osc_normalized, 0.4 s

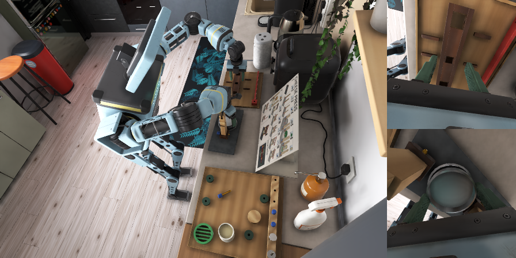R 479 9 961, 6 -2 -100, 72 -70 5, 93. L 526 307 975, 0 -1 -100, 99 -12 0, 57. Base. Camera 570 -783 2028, -21 55 -81, 98 12 -17

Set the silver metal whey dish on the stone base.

[-0.003, 0.006, -0.072, -0.016, -0.062, -0.001, -0.60, 0.000, 0.000, 0.000, 0.000, 0.000, 0.000, -0.04, 0.000, 0.000, 0.000]
